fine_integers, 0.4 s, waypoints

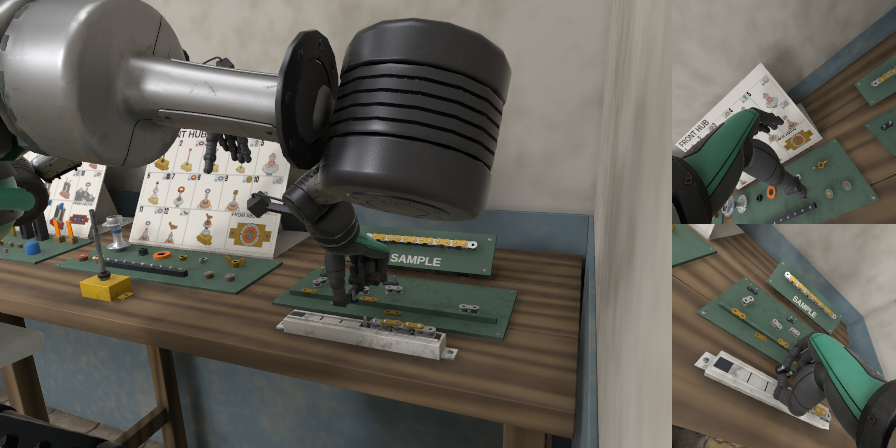R 426 -299 45, 1 0 -100, 100 -4 1, 2, tips 18 34 106, 18 58 108, 6 45 63, -10 42 56, -22 42 51. L 589 24 223, 0 0 -100, -100 0 0, 96, tips 15 12 123, 21 -106 124, 4 -106 125, -13 -107 122, -28 -104 102. Base. Camera -210 -598 370, 86 43 -28, 43 -90 -6
42644,-29899,4494,22557,21741,112,238,1774,3444,10625,1822,5847,10807,628,4517,6251,-990,4202,5607,-2176,4185,5101,58920,2419,22302,22209,-22206,-8,9600,1504,1198,12309,2112,-10567,12423,395,-10620,12530,-1256,-10690,12154,-2814,-10441,10219,0,0,0

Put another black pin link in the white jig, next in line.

40150,-30921,4065,22059,22360,8,0,1866,4130,10291,1935,5168,10464,631,4440,6301,-1037,4155,5670,-2140,4186,5093,58934,2438,22296,22219,-22206,-10,9600,1503,1195,12310,2112,-10563,12425,395,-10616,12531,-1257,-10692,12153,-2815,-10439,10221,-9,5,-1
